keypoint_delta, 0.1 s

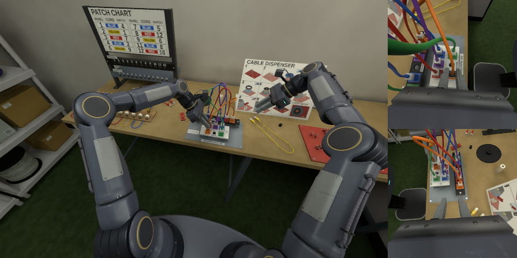R 300 423 528, -61 78 14, 22 0 98, 28. L 67 500 500, 60 78 -14, -22 0 -98, 16. Base. Camera 594, 0 73 68, 100 0 0

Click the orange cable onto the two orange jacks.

R513486484499499498499499498 L503503499504499515497499485 B500500500
